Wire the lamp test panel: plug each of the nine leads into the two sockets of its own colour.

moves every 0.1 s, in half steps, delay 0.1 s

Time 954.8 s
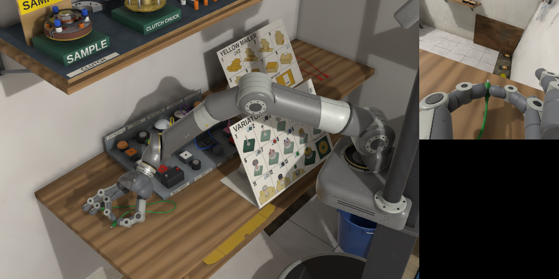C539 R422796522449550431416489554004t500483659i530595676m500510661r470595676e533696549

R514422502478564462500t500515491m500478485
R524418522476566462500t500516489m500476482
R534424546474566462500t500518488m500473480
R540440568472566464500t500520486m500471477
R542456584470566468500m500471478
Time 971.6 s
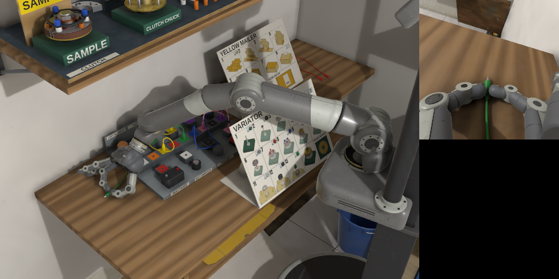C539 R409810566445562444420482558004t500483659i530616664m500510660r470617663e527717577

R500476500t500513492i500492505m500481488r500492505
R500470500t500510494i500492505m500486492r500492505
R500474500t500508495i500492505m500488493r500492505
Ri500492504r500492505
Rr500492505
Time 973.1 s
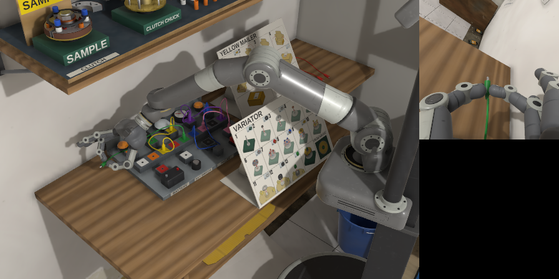C539 R408780576428559462431445546004t500483659i530594676m500510661r470595676e538689572

R552458570572478516500t500517489m500476483
R552478572574476510500t500519487m500473480
R544490572576476504500t500520486m500471478
R538494570576474498500i500499500
R534496570576474492500
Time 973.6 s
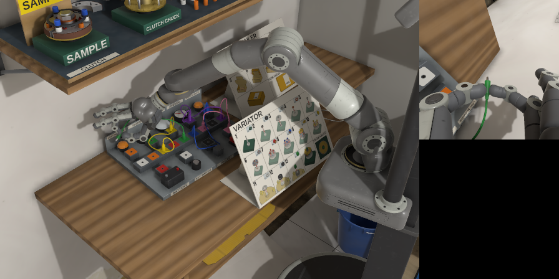C539 R421769595424564489438423484003t500483659i530595676m500510661r470595676e549673565

R532496572574476486500
R534498574572476478500
R538500578572478470500
R544516576560486466500
R546538564538496462500
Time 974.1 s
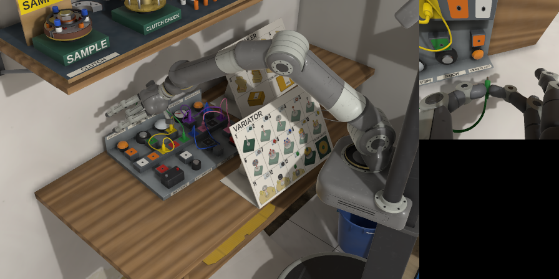C539 R431768617434572520441466427003t500483659i530594676m500510661r470595676e549672554

R544564540518506464500
R538588506504512472500
R528594486496512484500
R514584490t500519487m500473480r500499501
R504558500t500516489i500497501m500477484r500496502
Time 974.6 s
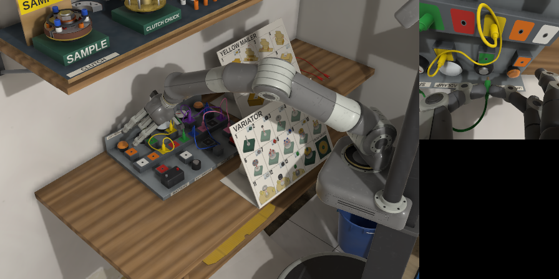C539 R442788624456583533433494426003t500483659i530594676m500510661r470595676e539687543

R502526500t500513492i500494502m500482489r500493503
Rt500510493i500496502m500486491r500496502
R500498498i500500501r500501500
Ri500503499r500503499
hold
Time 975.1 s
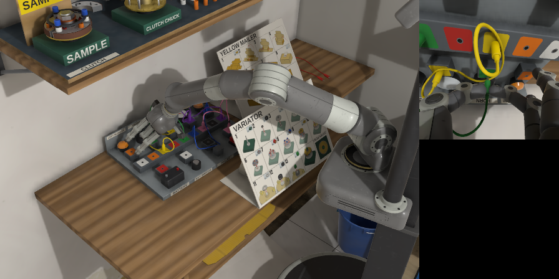C539 R442793624456584533433494426004t500483659i530591678m500510661r470591678e538688544

hold
Ri500502499r500502499
R500502500506498504500
R500504502516498512500
R502508502516498514500
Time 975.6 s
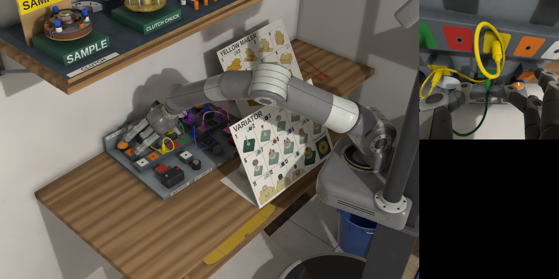C539 R442794625452580537434495425004t500483659i530594677m500510661r470594677e538687543

R502510502t500512492m500484490
R502510502t500511493m500486491
R500504500502500500500
R500500500
hold
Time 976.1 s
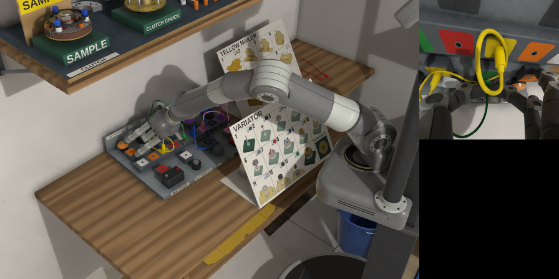C539 R442795625450577540435497425004t500483659i530594677m500510661r470594677e539686544

hold
R500502498
R500504498
R500506500
R500506500
R500506500
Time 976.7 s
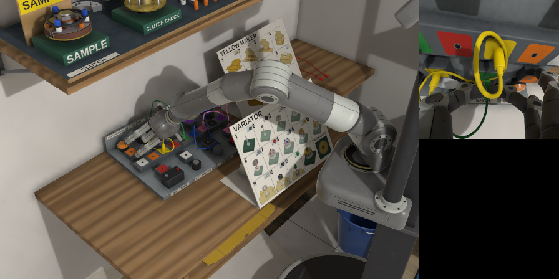C539 R442796625450577540434497425004t500483659i530594677m500510661r470594677e539687544

hold
R500506500m500484491
Rt500513491m500481488
Rt500515490m500478486
Rt500517489m500476484
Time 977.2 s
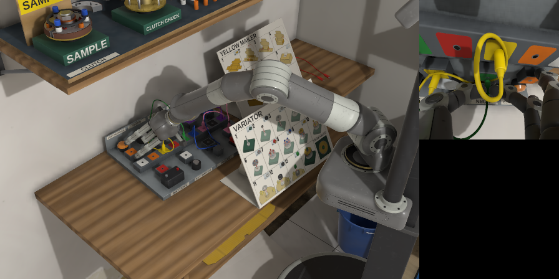C539 R442797625450576540435497424004t500483659i530594677m500510661r470594677e538687545

Rt500519487m500473481
Rt500523483i500501500m500467474
R500504498500500502500t500525481m500465470
R502506498502500504500t500526481m500463469
R502508498
R500510498
R498512498500500500500
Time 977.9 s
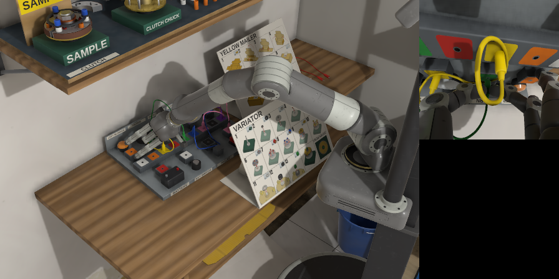C539 R442797625448575541435496425003t500483659i530595676m500510661r470594677e539685547

R500514498
R500516498
R498518498
R500520498
R500522498
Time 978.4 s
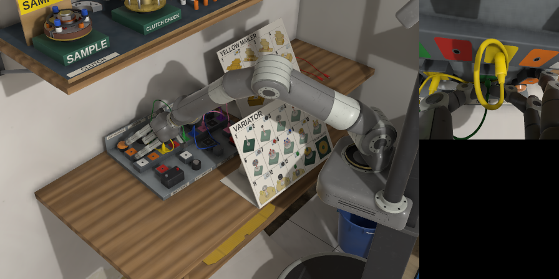C539 R443797625448574542434496425003t500483659i530595677m500510661r470594677e539685548

R498524498
R498526498t500526481m500462468
hold
R500526496
hold
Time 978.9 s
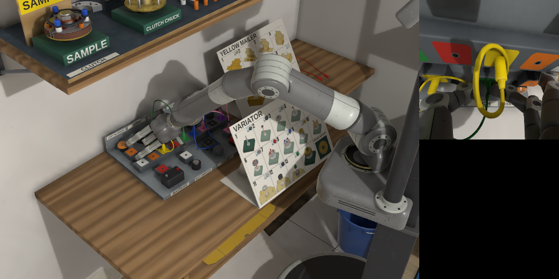C539 R442799625448574542434496425003t500483659i530595676m500510661r470594677e539685549

hold
hold
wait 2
R500506498t500524483i500502499m500465471r500503498
R500500498t500513491i500508496m500480485r500515492
Rt500500497i500518489m500501496r500522488
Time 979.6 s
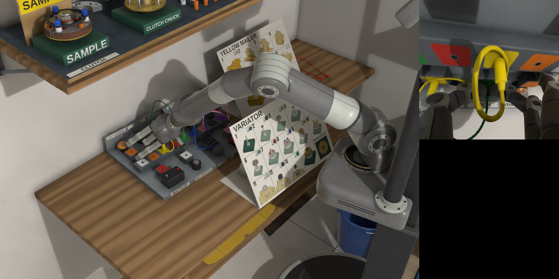C539 R443799625448575541434495425003t500484659i530595676m500510661r470594676e539685549

R500498498t500495499i500527483m500509499r500519488
R504494496t500494499i500526482m500510499r500516489
R508486490t500494500i500519485m500510501r500507494
R514478488500500494500t500497500i500512488m500504500
R516468492500500486500t500499500i500507493m500500501r500505496
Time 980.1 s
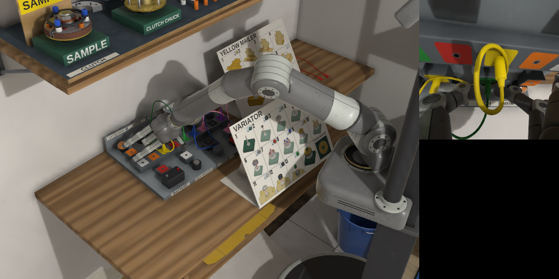C539 R443798624448575541434496425017t500479658i530623658m500519660r470618663e540684547

R510462494498498476500t500501500i500500499m500499500r500508493e492532436
R508462502498500468500i500498502r500505496e484540458
R506460510498502462500i500499501r500504496
R502458510498502458500i500501499
R500458510498502456500
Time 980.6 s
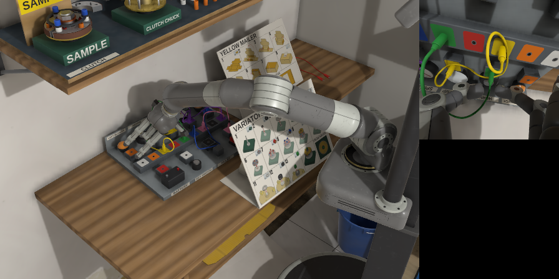C539 R447789623467586539436510424017t500479658i530623658m500519660r470623658e537692534

R500472510498502470500
hold
hold
R502498500
R500496502500500502500t500496500m500503500
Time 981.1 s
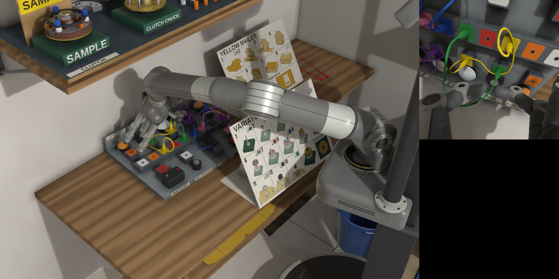C539 R447783624486591539439523424017t500479658i530623659m500519660r470624657e533698539

R498478502500502516500t500494500m500505500
R500458502500504532500
R518448500502500534500
R536456496500496530500
R544480478492494526500
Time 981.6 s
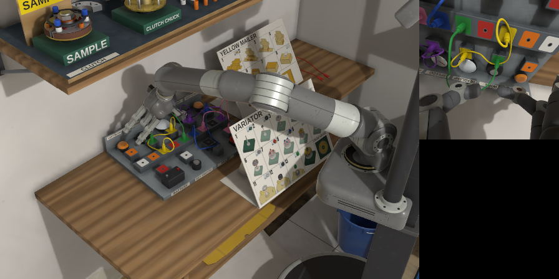C539 R448775625470587539435511425027t500474658i530623659m500524660r470624657e540688534

R542502460482492522500
R524506452478496524500e560424546
R504500454476502528500
R492490460476506532500
R490482468478508532500
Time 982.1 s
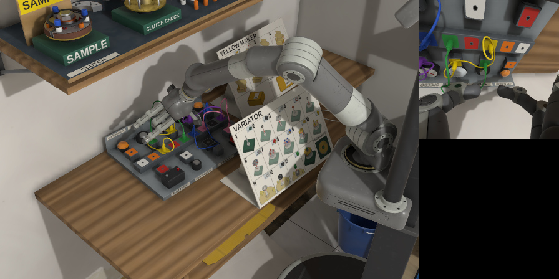C539 R455773614447581525437483424028t500473658i530623659m500524660r470624657e557666542

R494478482486506526500
R496478492492504522500
R500478498496504518500
R514472512502506514500
R530468524508510510500
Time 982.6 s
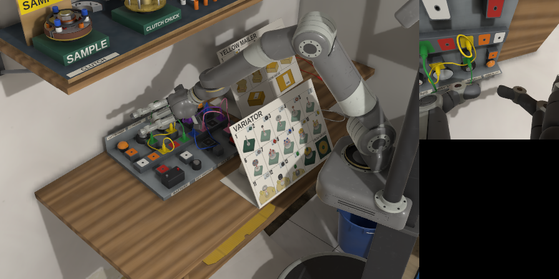C539 R454767610431569520440459431028t500473658i530623659m500524660r470624657e567657554

R550472546510522504500
R566480560510534496500
R576488562506540492500
R582492556504540488500
R586496552502540484500
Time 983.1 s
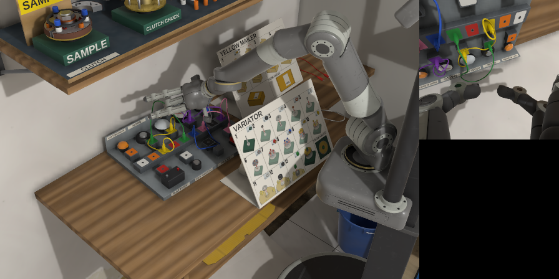C539 R471760624439567543423464447028t500473658i530623659m500524660r470624657e576653547

R592500550502538482500
R596500548500536482500
R596502546500534480500
R598506550500532478500
R596508554498528478500
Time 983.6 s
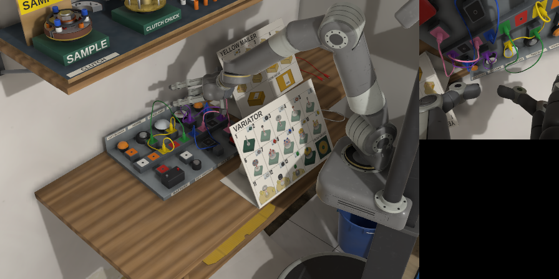C539 R498761638469575559405479477028t500473658i530623659m500524660r470624657e584649552

R592510560496526480500
R592512562496526480500
R592514562494526482500
R592516558492528484500
R596518556490528486500
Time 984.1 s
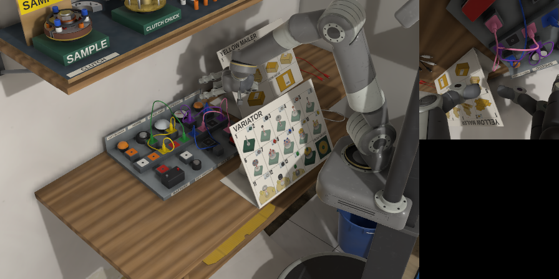C539 R525764654498581559400496502028t500473658i530623659m500524660r470624657e582649559

R596518552488530490500
R598520548488530492500
R600522544486532492500
R602522540484534496500
R602522538484534498500
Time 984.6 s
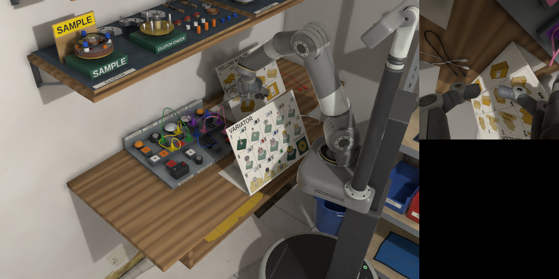C539 R552770668521587545405507530028t500473658i530623659m500524660r470624657e580652570

R606522535482534502500
R606522531482534506500
R608522529486536508500
R610522527488536510500
R610518523490536514500
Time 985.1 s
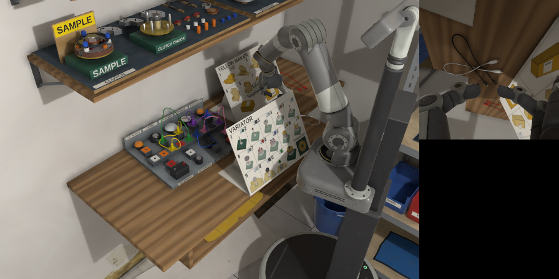C539 R579776676528593525418510556028t500473658i530623659m500524660r470624657e581654582

R612516519492534518500
R612522509494534520500
R608530497494532522500
R600544482494530522500
R590554468494530524500
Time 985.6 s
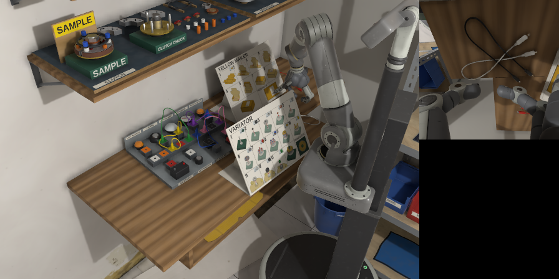C539 R612784679515599508442503581028t500473658i530623659m500524660r470624657e595655598

R576558458496526522500
R560554458498522518500
R542544462500518512500
R528530472500512508500e516504512
R514514486
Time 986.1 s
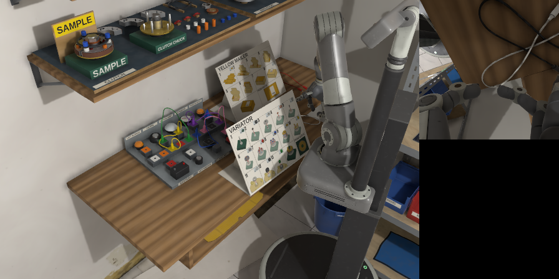C539 R629798670500600503460497591028t500473658i530623659m500524660r470624657e605656605

R504504496
hold
hold
R500514500500510500500
R498530500500520500500
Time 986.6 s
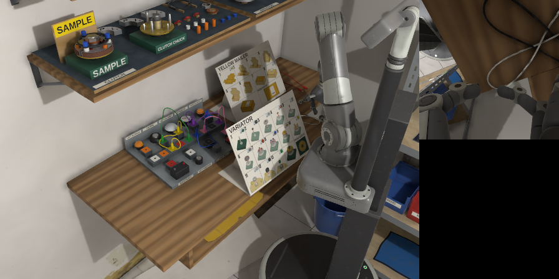C539 R630801668498600503465497594028t500473658i530623659m500524660r470624657e605657607

R498536502500524498500
R498536500502524498500
R500534500502520500500
R500532500500516500500
R500526500
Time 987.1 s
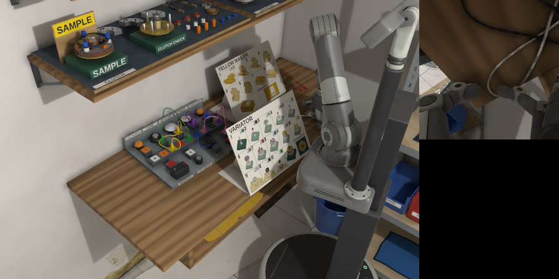C539 R630810668500600503483497599028t500473658i530623659m500524660r470624657e603661612

R498516500502502500500
hold
R500506500
Rt500499502
hold
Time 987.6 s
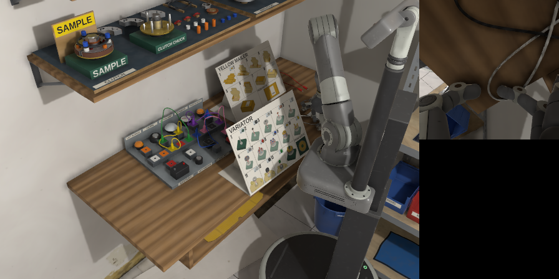C539 R630813668500600504486496599027t500474656i530623659m500524660r470624657e603663615

Rt500504502i500502498m500496500
Rm500495500
hold
Rt500503501m500495500
Rm500495500
Rt500502501
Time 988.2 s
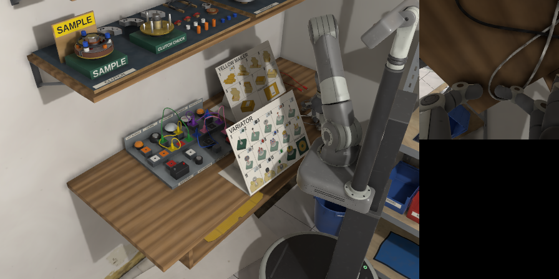C539 R630813668500600503486497599019t500477657i530622660m500519660r470624657e603663615

Rt500503501m500495500
Rm500495500
Rt500503501
Rt500503501m500495500
Rt500503501m500496500
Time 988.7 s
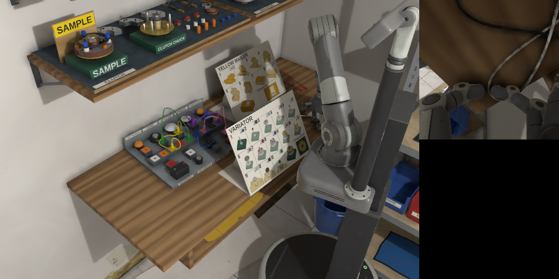C539 R630813668500600504486496599008t500480657i530622660m500512660r470624657e603663615

Rt500503501m500496500
Rt500504501m500497500
hold
Rt500504502m500496501
Rm500496501
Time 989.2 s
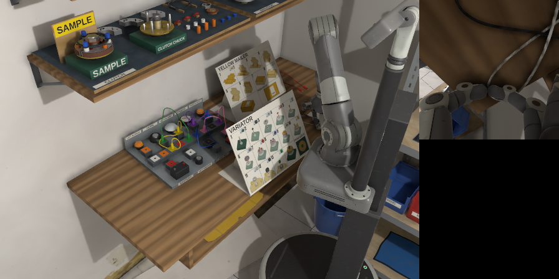C539 R630813668500600504486496599000t500485656i530622660m500507659r470624657e603663615

Rt500503501
R498506500t500504501m500496500
hold
Rt500501500m500498499
Rt500502499i500501499m500495497r500498502
Rt500504497i500498502m500492495r500493506
R498506500i500493505m500491495
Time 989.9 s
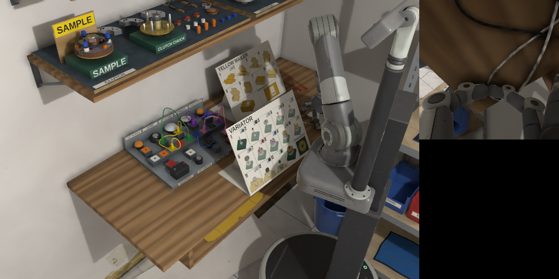C539 R630812668500600504486496599000t500486657i530621661m500506660r470623659e603663614

R498500500t500505498i500491507r500492506
R498494500i500492506r500492506
R498486500i500495503r500492506
R500480498i500497502r500492505
R500476500r500492505
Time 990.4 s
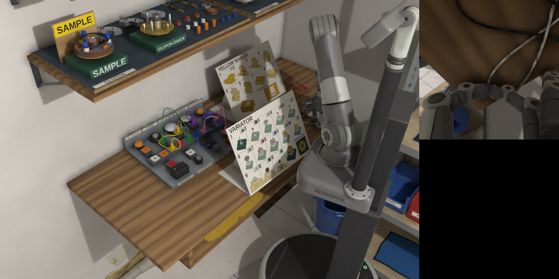C539 R630810668500600504485496599000t500487658i530607671m500506661r470612667e603662613

R500474500i500502498r500492505
R500482500r500492505
Rr500492505
Rr500493503
hold
